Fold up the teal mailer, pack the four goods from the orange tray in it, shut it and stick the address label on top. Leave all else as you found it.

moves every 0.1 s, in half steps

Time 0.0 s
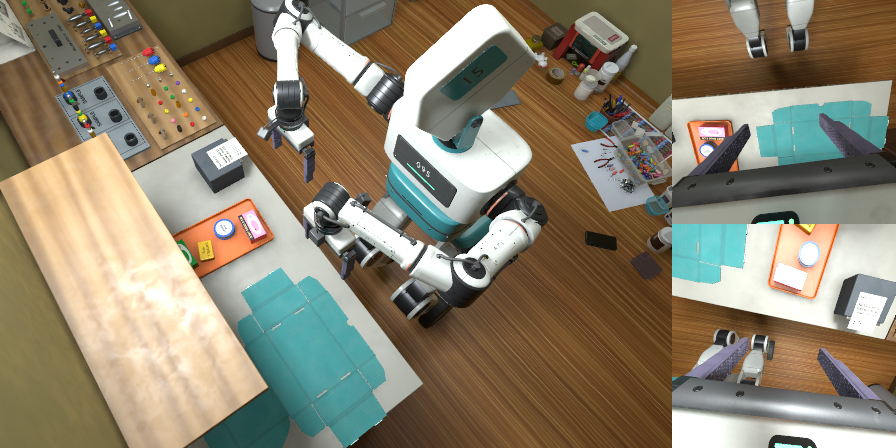C563 R482782442500600500436500577128e481727516 L507782374500600500564500424128e572725337

hold
R500494500 L500494500
R500480500e500482500 L500480500e500482500
R500464500e500464500 L500464500e500464500
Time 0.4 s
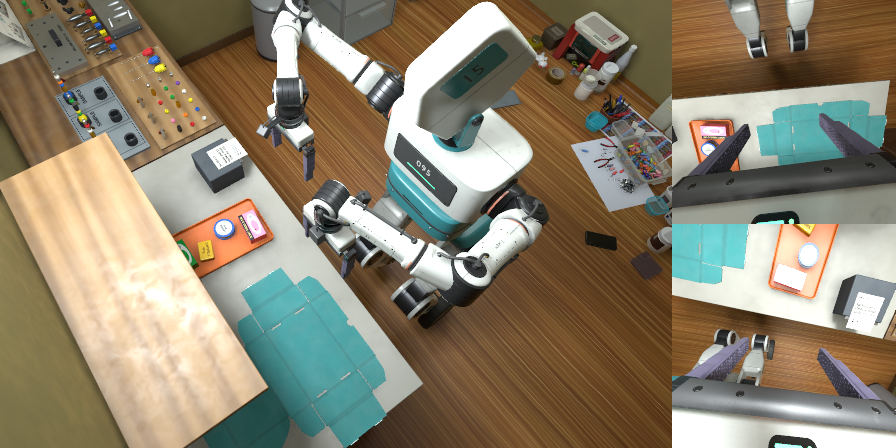C563 R482778442500600500436500577128e481725516 L507778374500600500564500424128e572723338

R500454500e500456500 L500454500e500456500
R500452500e501456498 L500452500e499456502
R500456500e501458498 L500456500e499458502
R500464500e500462500 L500466500e500462500
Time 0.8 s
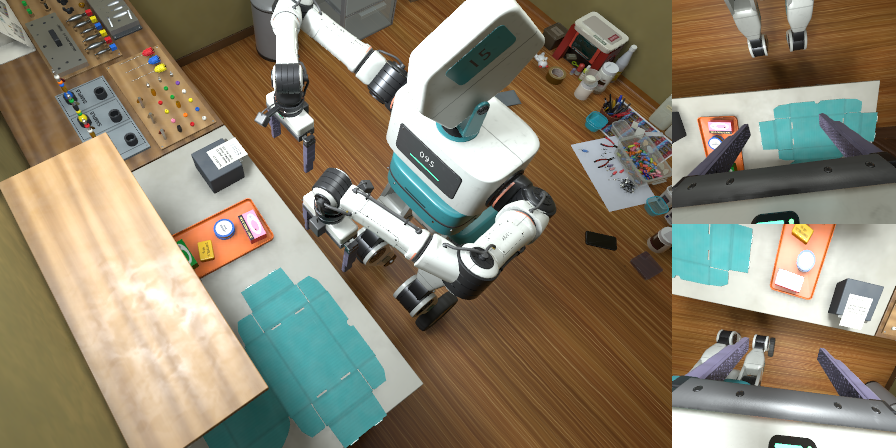C563 R483768442500600500436500577128e481715515 L507768374500600500564500424128e572713338

R500480500e499470502 L500480500e499470497
hold
hold
R500500500
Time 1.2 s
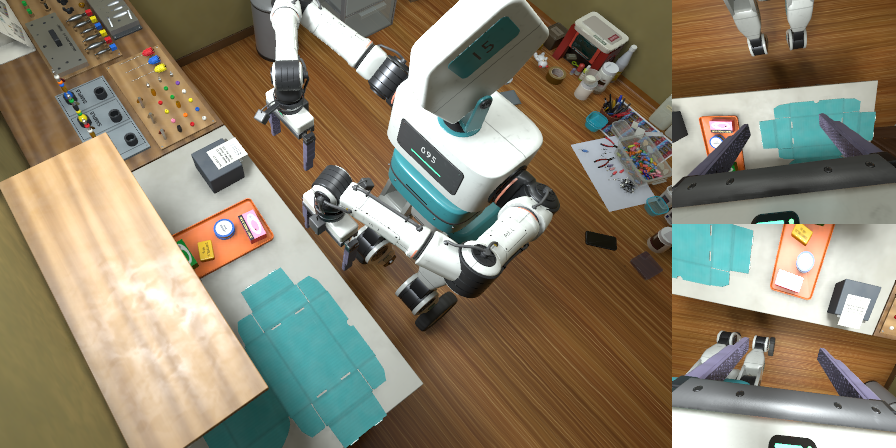C563 R482767442500600500436500577128e481712516 L507767374500600500564500424128e572710337

hold
hold
B500500498
B500500492
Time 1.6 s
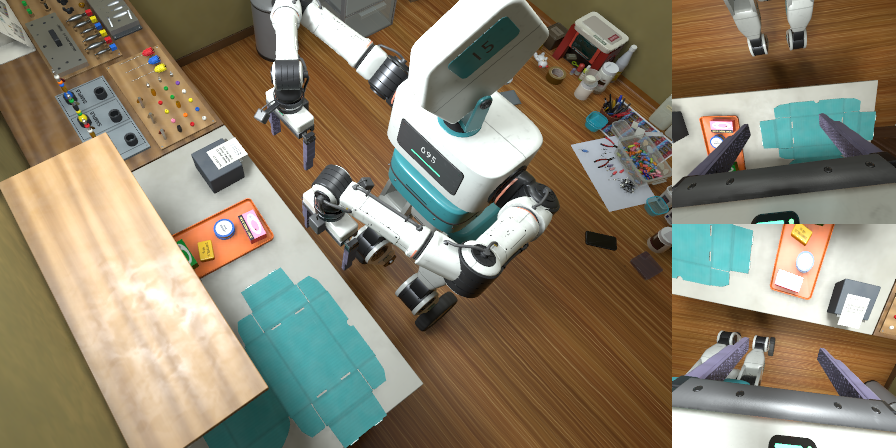C563 R483767442500600500436500577128e481712516 L507767374500600500564500423128e572710337

B500500484
B500500475
R499500502 L499500502 B500500467
B500500459
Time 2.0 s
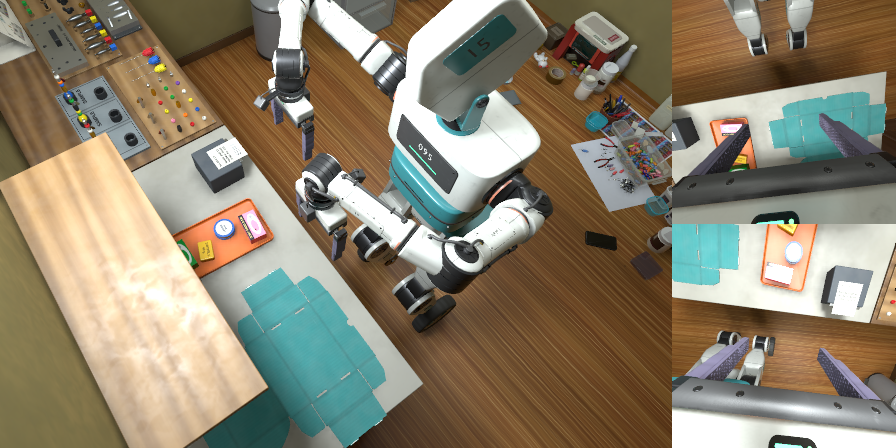C563 R483767450500600500442500581128e486712524 L502767380500600500559500419128e564710339

L499500502 B500500452
B500500445
R502500501 B500500439
B500500434
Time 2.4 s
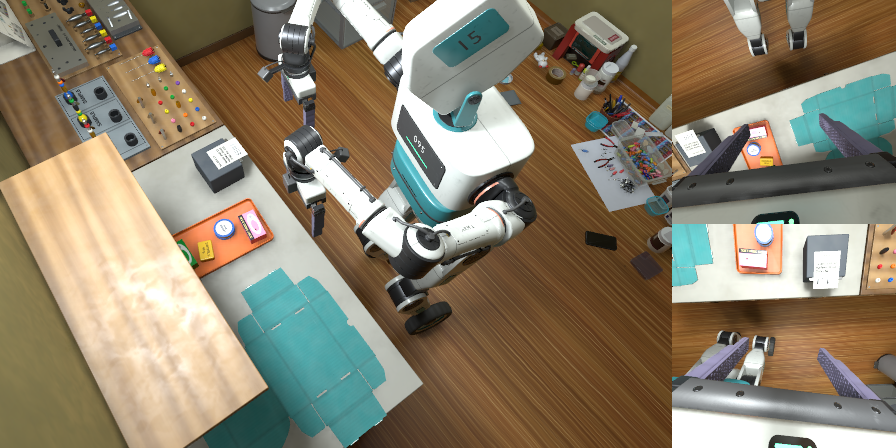C563 R485767468500600500456500590128e502712541 L493767397500600500544500410128e547710346

B500500429
R499500502 B500500426
L499500502 B500500423
B500500421
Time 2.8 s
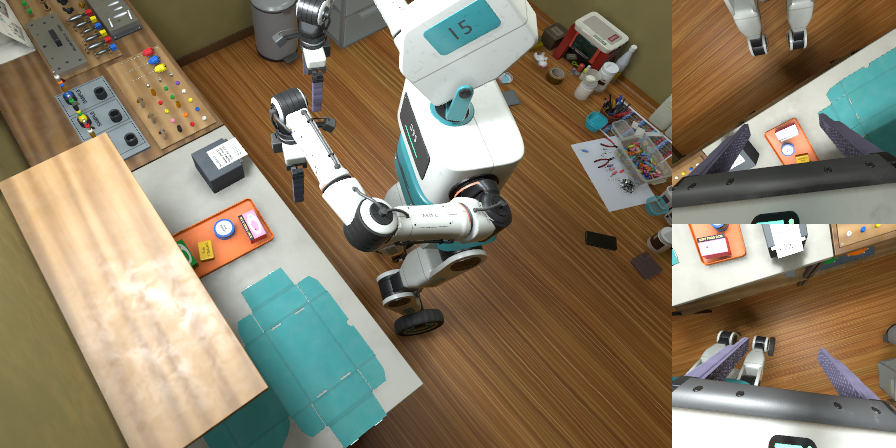C563 R495767495500600500481500598128e526712559 L484767424500600500519500402128e526710359

B500500420
B500500420
B500500421
B500500423
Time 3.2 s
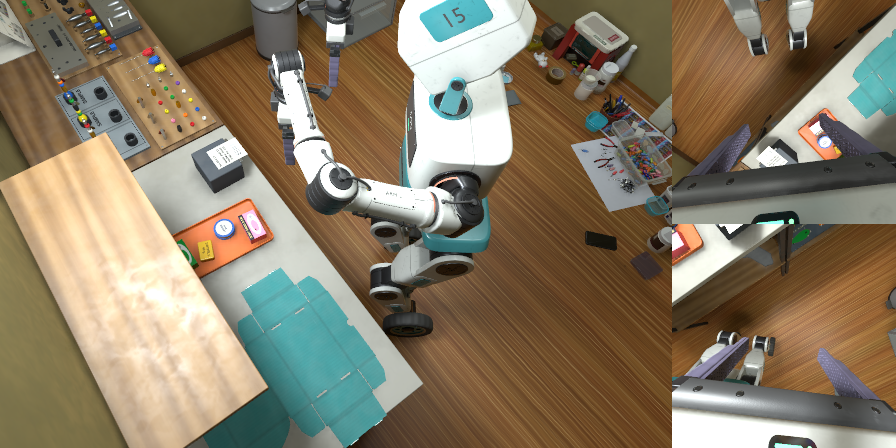C563 R509767515500600500503500600128e557712572 L482767448500600500498500400128e507710378

B500500426
B500500430
B500500434
B500500439
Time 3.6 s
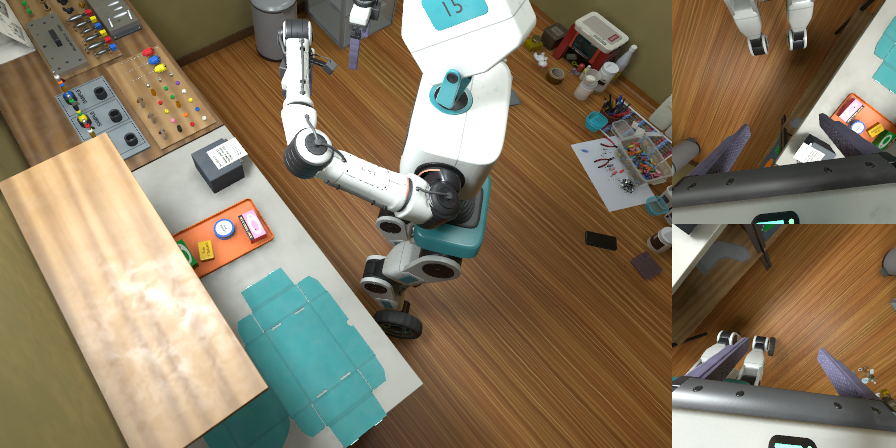C563 R529767533500600500527500596128e586712577 L487767475500600500473500404128e495710399

B500500445
B500500452
L499500497 B500500459
R499500497 B500500467
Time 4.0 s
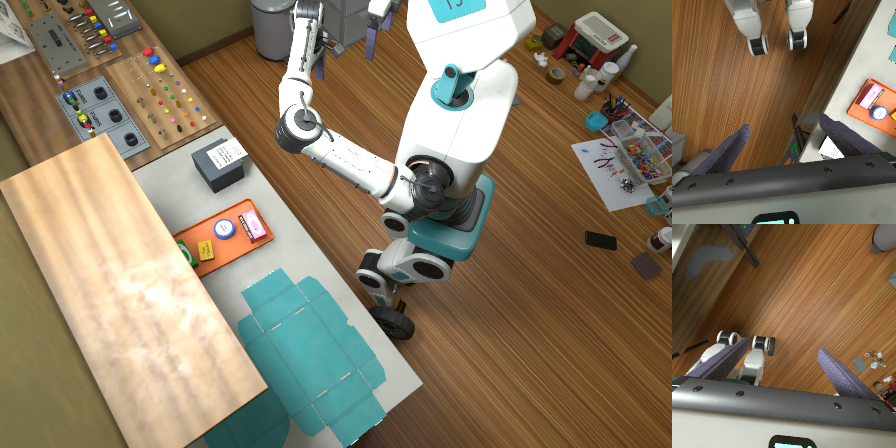C563 R543767542500600500541500591128e607712576 L493767490500600500460500408128e489710414

B500500475
B500500483
R498500499 L499500497 B500500491
B495500498
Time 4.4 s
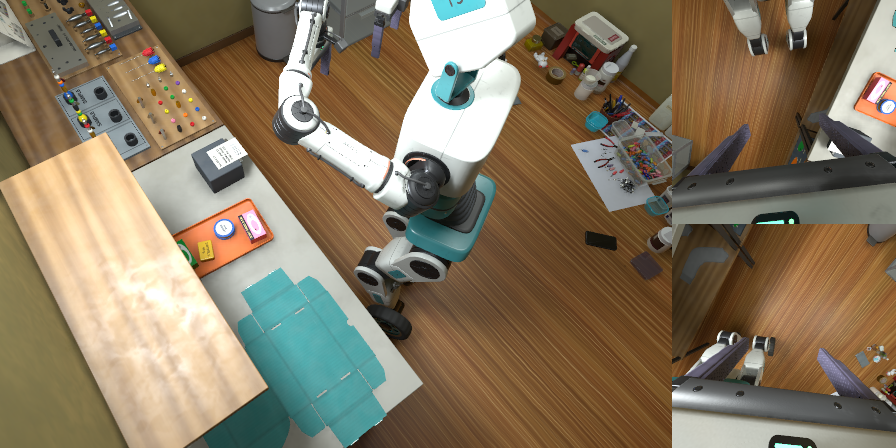C563 R547767543500600500545500589128e614712575 L495767494500600500456500410128e487710420

B482500501
R503498499 L503498499 B466500501
B455500500
B450500500
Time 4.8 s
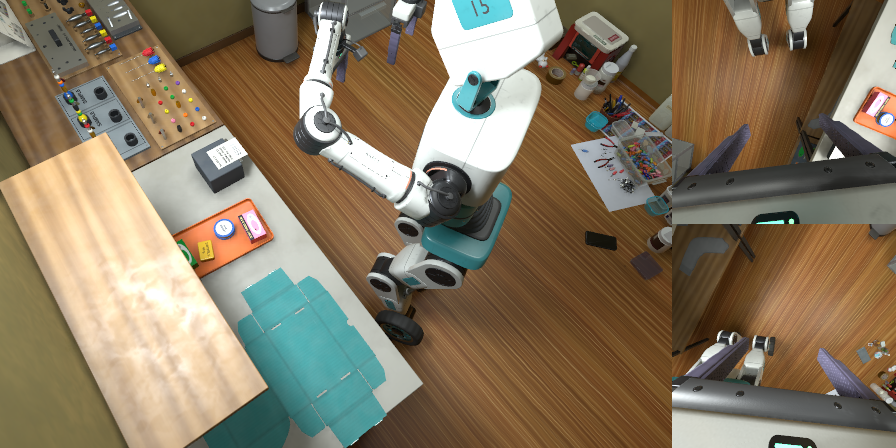C563 R561767536500600500545500590128e625712569 L509766486500600500456500410128e499710414

B454500500
B464500500
B479500500
B494500502
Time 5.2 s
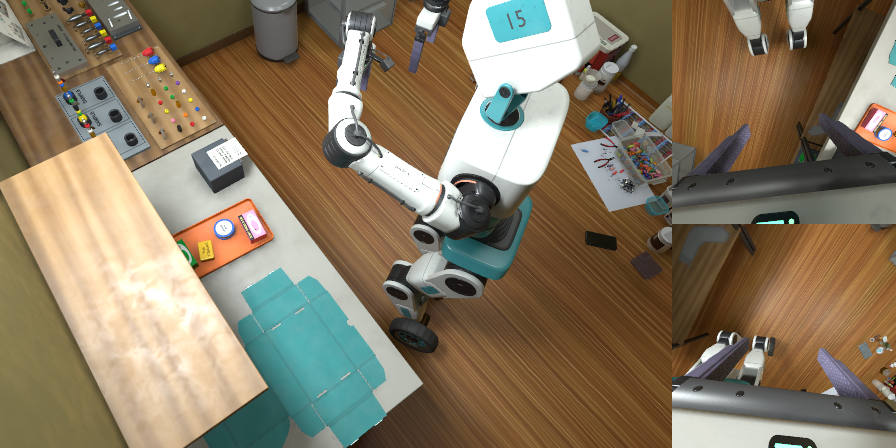C563 R574766530500600500544500590128e640712562 L522766480500600500456500410128e514710406

B502500507
B503500515
B501500525
R501498498 B499500534
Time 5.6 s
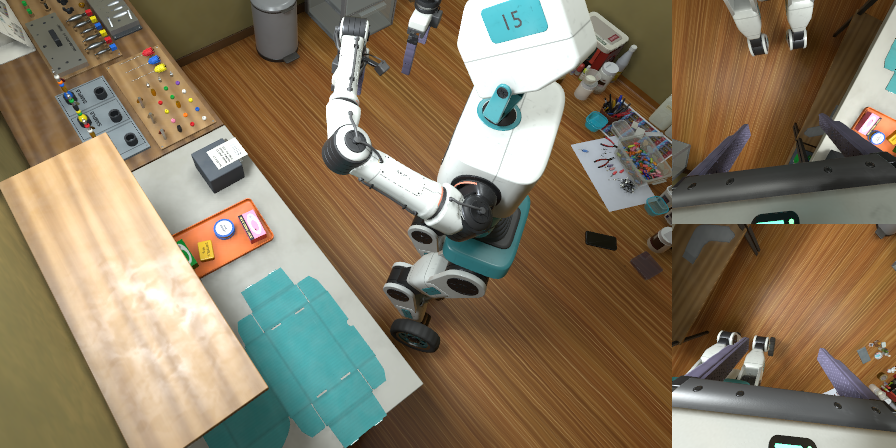C563 R567767528500600500539500592128e634712563 L518767475500600500461500408128e514710402

R498500499 B499500541
L498500499 B500500548
R498500499 B500500555
L499500497 B499500562
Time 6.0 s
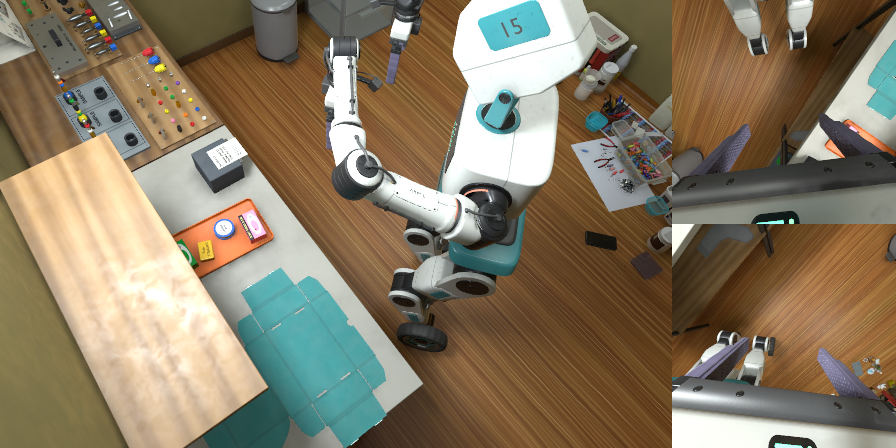C563 R554767520500600500527500596128e614711563 L512767461500600500474500403128e520710387

B499500567
B500500571
B500500575
B500500577
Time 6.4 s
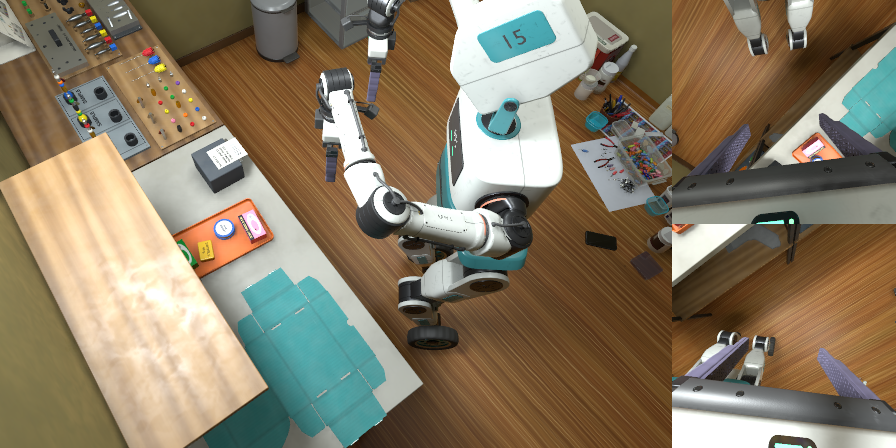C563 R534767501500600500502500600128e585711559 L508767433500600500499500400128e532710366

R501500498 B500500579
B500500579
B500500579
B500500578
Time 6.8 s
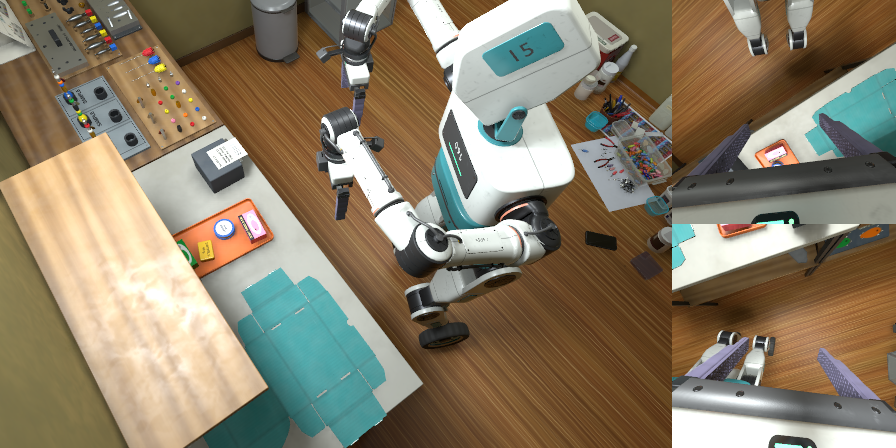C563 R521767481500600500480500598128e554711547 L510767409500600500521500402128e551710346

B500500576
B500500572
B500500568
B500500563
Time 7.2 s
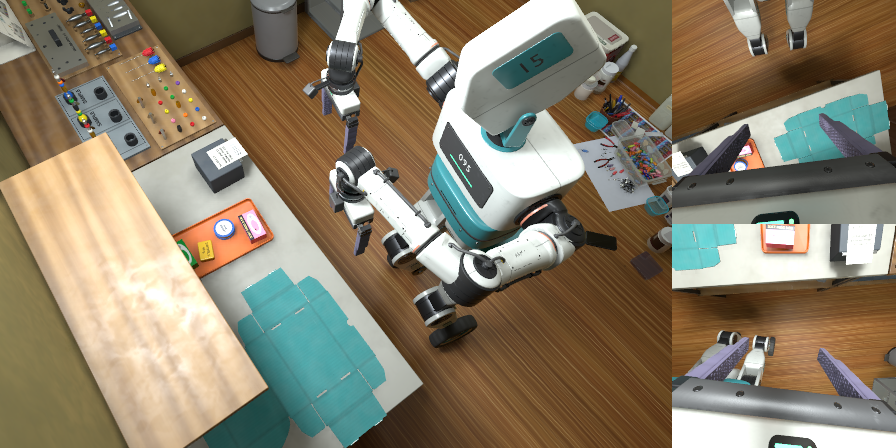C563 R511767454500600500456500590128e529711529 L519767383500600500544500410128e571710333

B500500557
B500500551
R499500502 B500500544
B500500536
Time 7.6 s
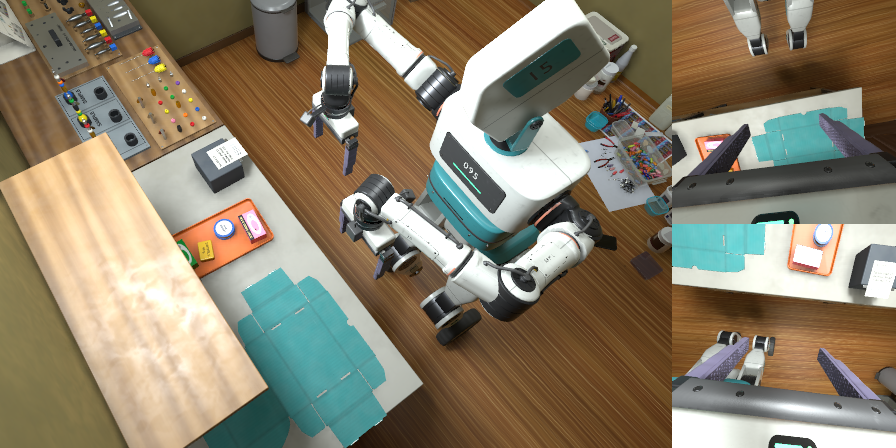C563 R509767440500600500444500583128e515711513 L527767370500600500556500417128e588710327

L499500502 B500500527
B500500519
L499500502 B500500510
R501500503 L499500502
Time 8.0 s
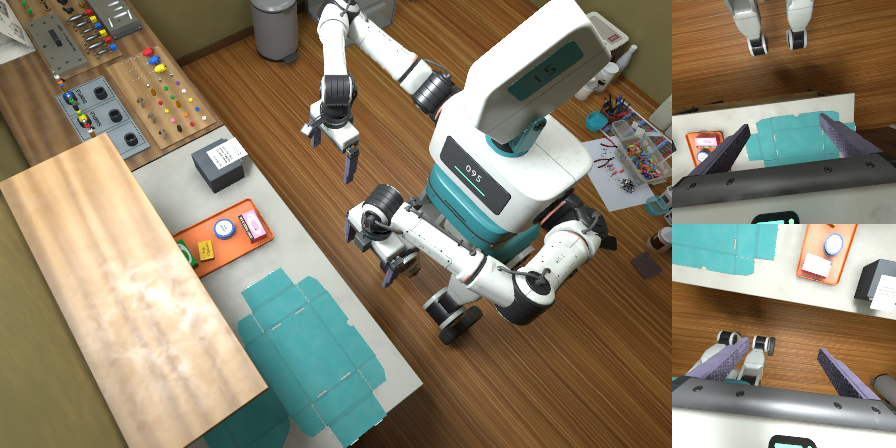C563 R509767433500600500439500579128e510711507 L531767364500600500561500421128e594710325

hold
hold
hold
hold
R472522462496522505460 L492524480495514506460
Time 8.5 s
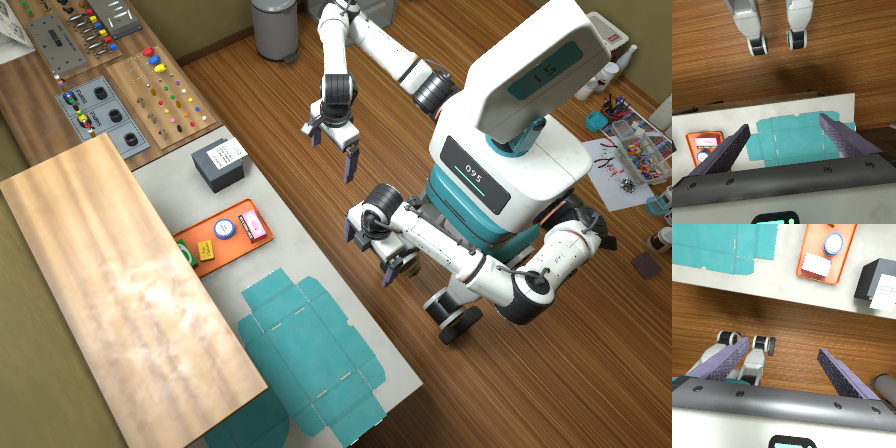C563 R509767433500600500439500579128e510712507 L530767364500600500561500421128e594710325

R446542423491544509460 L481548456490530515460
R435550409491550509460e478482434 L470570433484544524460
R435550409489552508500e480484431 L466578424478554532500
R434550411487552509460e480492431 L466572428473560534460
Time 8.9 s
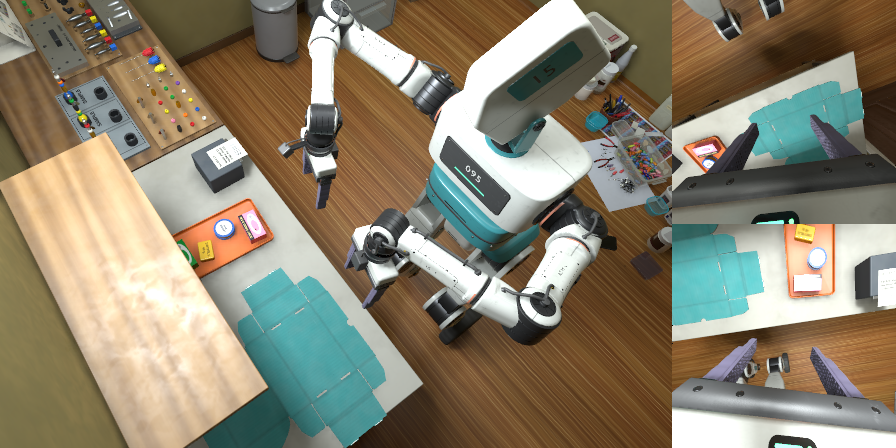C563 R496777415493600495471502596089e505708493 L525781351482598491533498406088e600717316

R434548411484552510460 L467560433469560532460
R435548409482552509460 L471546440467560531460
R435550409483550507460 L477536447464558529460e556524462
R434550411481550507460 L480526453461556526472e552516470
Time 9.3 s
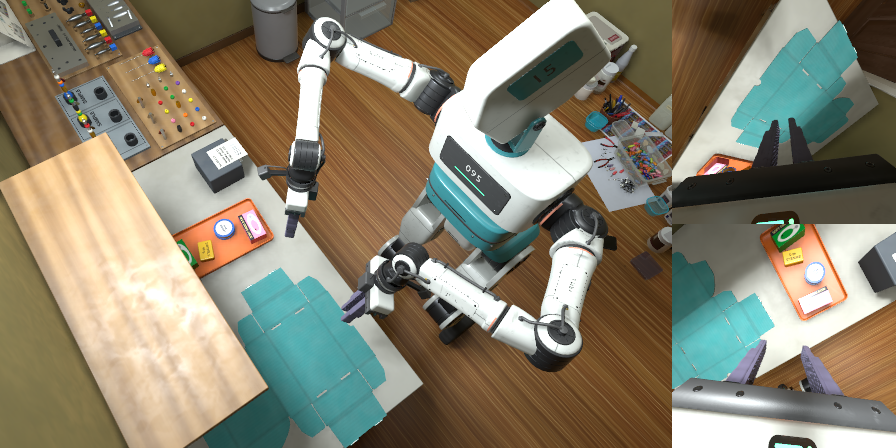C563 R483786398486598490505511599064e501710476 L519791339456588483495479402018e611724307

R434550411480550506460 L482516458457556524500
R434550411480550504460 L487510463455554521500
R435548409480550504460 L490506464453552520500
R435548409478550505460e504536418 L492500465451550519500
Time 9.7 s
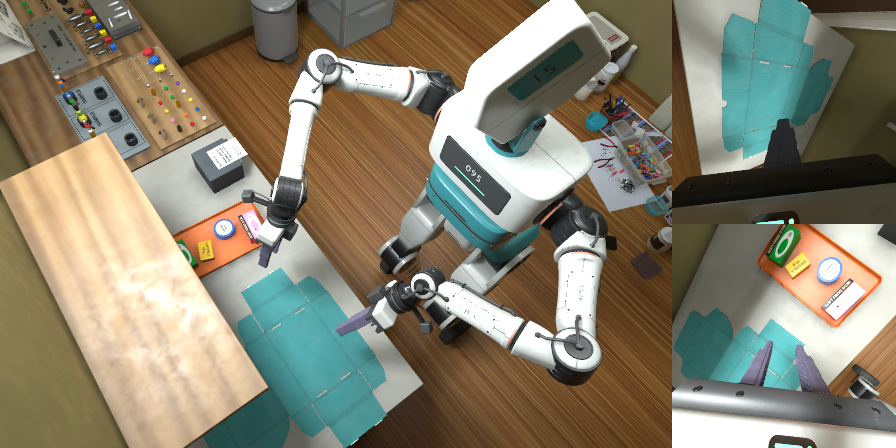C563 R469798378478596484541524588042e499716458 L515795330434573480463446424000e622728302

R435548409476548504469e508542418 L493498468449548518500
R434548411475548501500e513554417 L494496471447546514500
R438546417475544501500e517558417 L496496471443546513500
R462528449483528503500e513538451 L497496470441544512500
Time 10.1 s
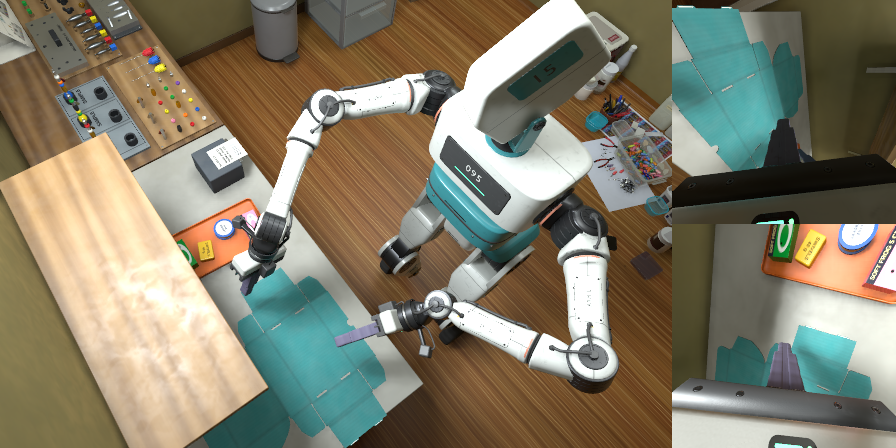C563 R455809359470593478569537562000e502728439 L514794323419556482451419469000e631731299

R487508481 L499496469442542510500
L498496468440542509500
L498498463438542508500
R499500502500500500500 L497502461437540506500
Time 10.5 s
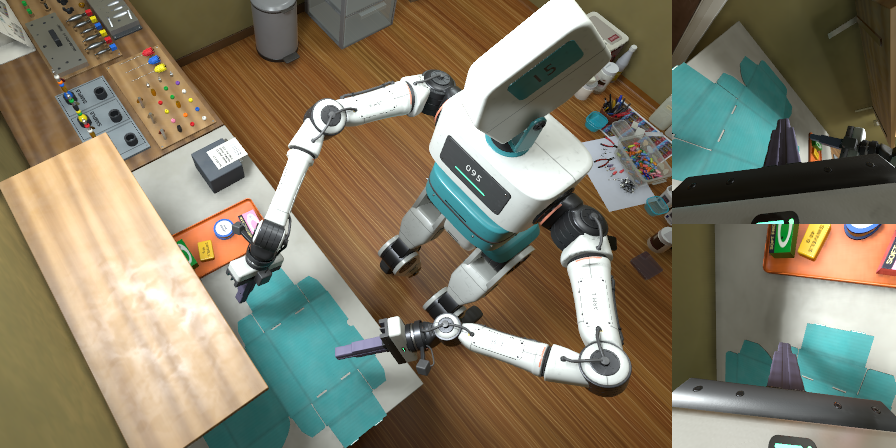C563 R452811354467591476573541554000e503730437 L514794315410541489457416532000e638734298

L496502458438540504500
R500500500 L495502460438540504500
L496502458439538502500
L496502458440538500500
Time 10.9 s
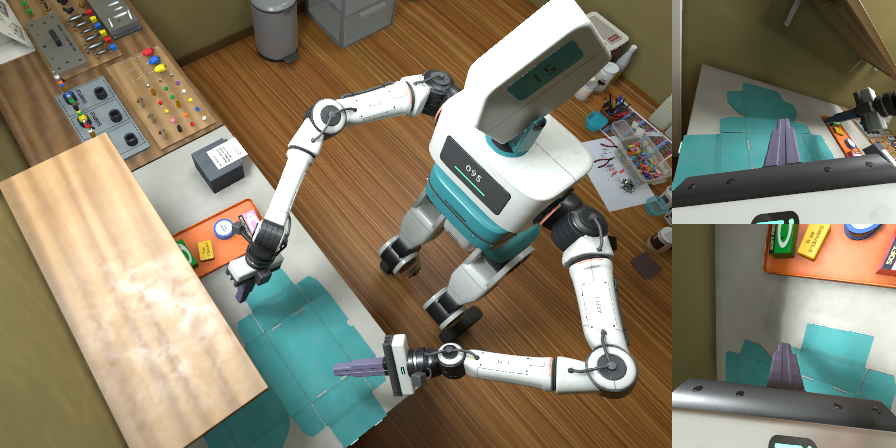C563 R452811354467591476573541554000e503730437 L513795305407537499476442578000e642737297

L496504458441540498500
L497508459442540497500
L497510459444540493500
L498512462443540489500
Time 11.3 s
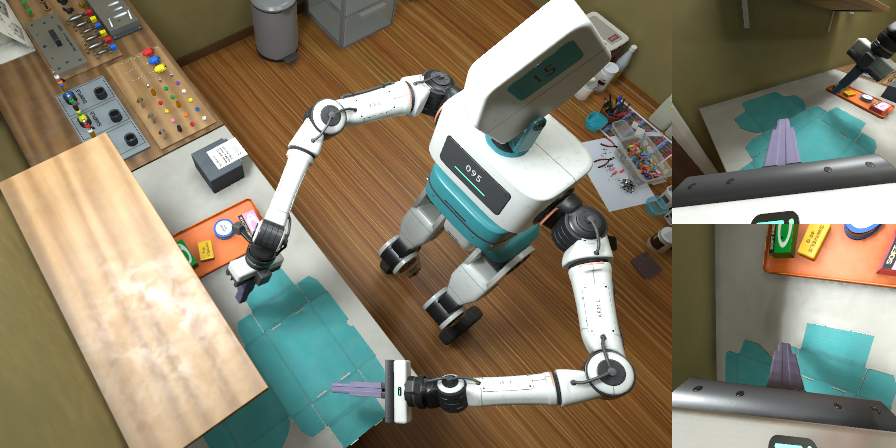C563 R452811354467591476573541554000e503730437 L512796296410542510504484599000e644745297

L497514465443542484500
L498518468444542478500
L498522466447540472500
L499528464447538468500
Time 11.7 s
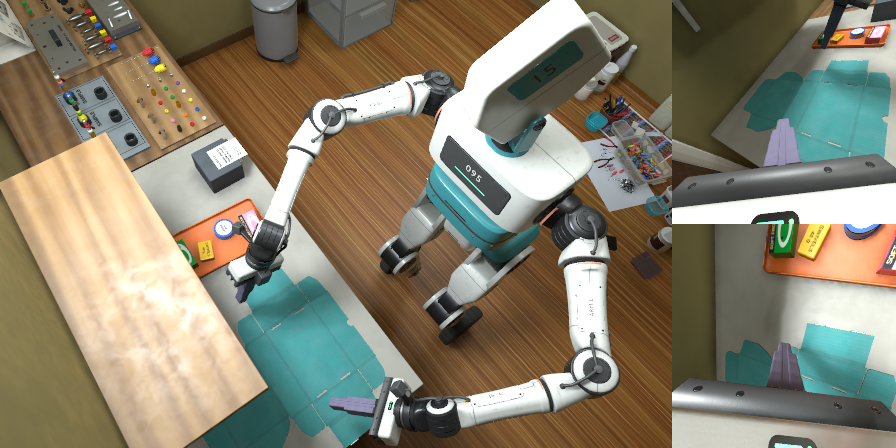C563 R452811354467591476573541554000e503730437 L512800288423561516536522591000e634743298

L501534465446534461500
L500534462446528456500
L497532461446520454500
L493528463447510457500
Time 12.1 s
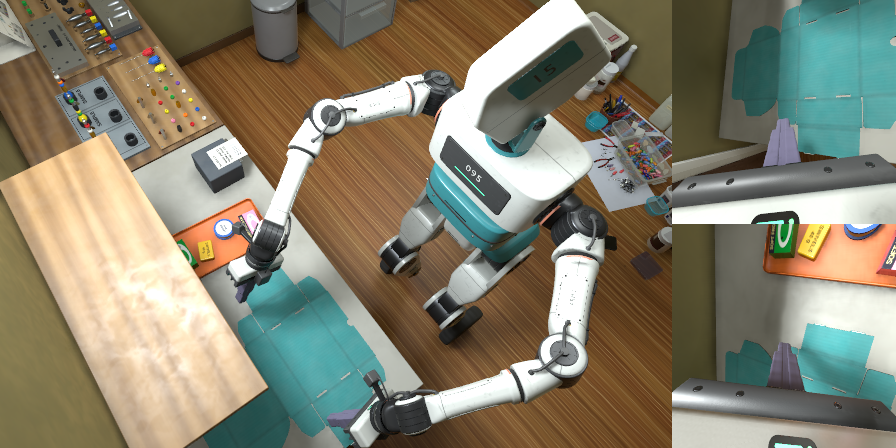C563 R452811354467591476574541554000e503730437 L512807281445584504562538569000e616735303

L490522471451502463500
L491512482465500476500
L495504491481500489500
L498502495
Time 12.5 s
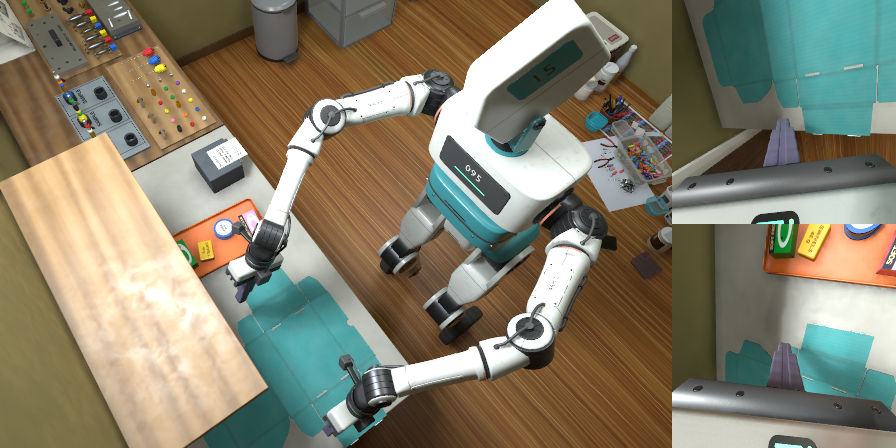C563 R452811354467591476574541554000e503730437 L510810276466591478573541554000e603731310

L498502499498500499500
hold
hold
hold
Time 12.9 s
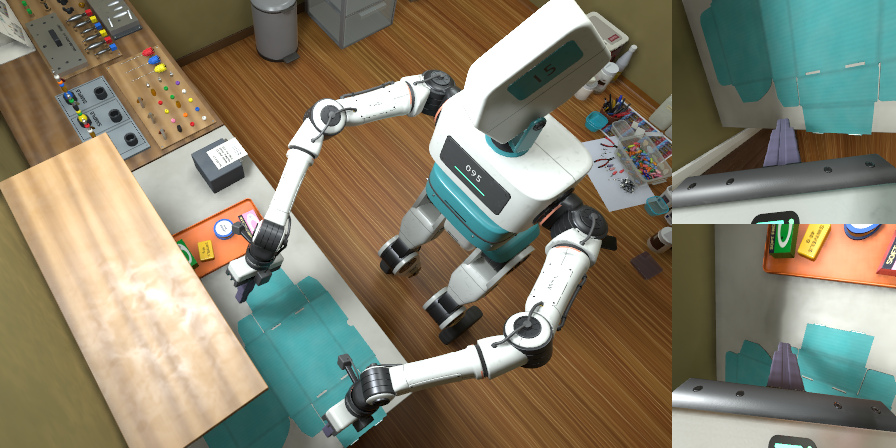C563 R452811354467591476574541554000e503730437 L510811275467591476574541554000e602731311

hold
R499532497 L501534498
R498566495 L502568496501498498500
R499582493 L501582494
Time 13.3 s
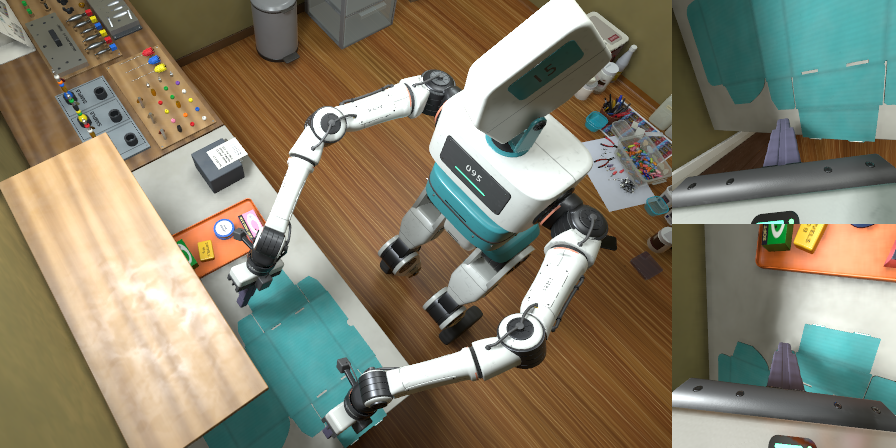C563 R452820353468591476574540554000e503734435 L510820275468592476574540554000e601736311

R499574493 L501574494
R500554496 L501554498499500502500
R504532502 L503532504
R522514519 L518514528500500500500
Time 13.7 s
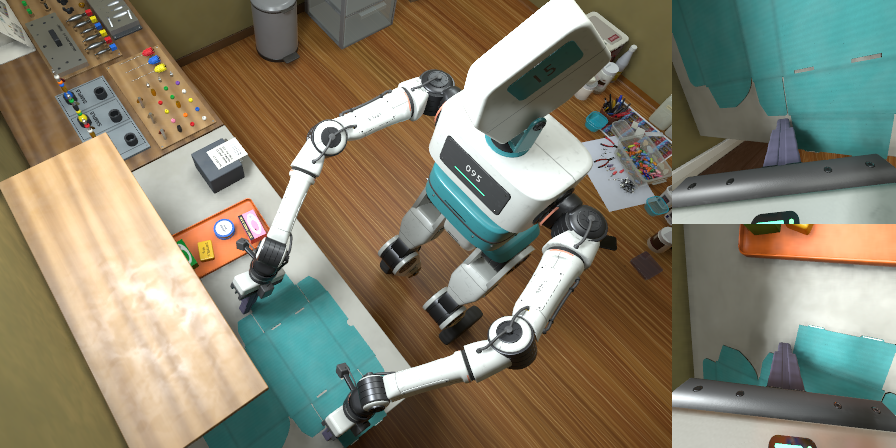C563 R452831353467591476573541554000e504742432 L510830275467591475573541554000e599743312

R543504540501500498500 L534506554502500496500
R549504550504500495500 L541506564
R540504550e480480550 L541506557504500495500e531478482
R538502547502500496500 L539506552
